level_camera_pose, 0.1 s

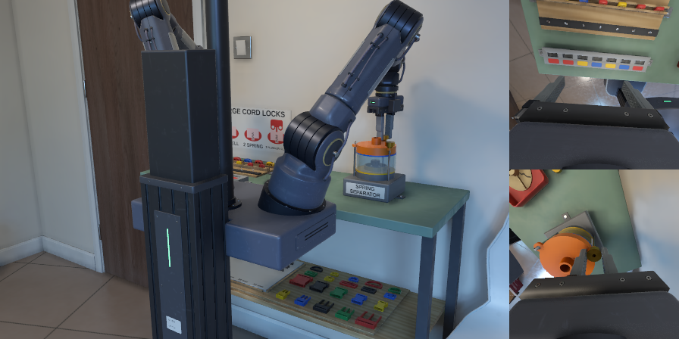R 395 270 1482, 0 100 0, 83 0 56, 27. L -210 245 1687, 0 100 0, 81 0 -58, 110. Base. Camera 442, 0 24 97, 100 2 0
R599568620500600500583500556027 L448561672500600500581500442110 B500500500

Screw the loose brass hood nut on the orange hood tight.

R599567620500600500599500511017
